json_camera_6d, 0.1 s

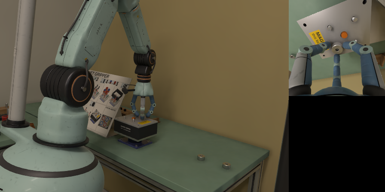R -8 83 1228, -4 97 22, 2 -22 98, 35, tips 0 -26 146, 22 13 146, -22 12 147. Base. Camera 472, 5 -98 -22
{"arm": {"position": [-0.008, 0.083, 1.228], "rotation": [-0.999, -0.043, 0.010, 0.019, -0.220, 0.975], "gripper": 0.035, "thumb": [0.000, -0.026, 0.146], "index": [0.022, 0.013, 0.146], "middle": [-0.022, 0.012, 0.147]}, "base": [0.000, 0.000, 0.000]}

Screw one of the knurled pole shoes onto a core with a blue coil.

{"arm": {"position": [-0.008, 0.083, 1.228], "rotation": [-0.895, 0.065, -0.441, -0.444, -0.220, 0.869], "gripper": 0.034, "thumb": [0.000, -0.026, 0.146], "index": [0.022, 0.013, 0.146], "middle": [-0.022, 0.013, 0.147]}, "base": [0.000, 0.000, 0.000]}
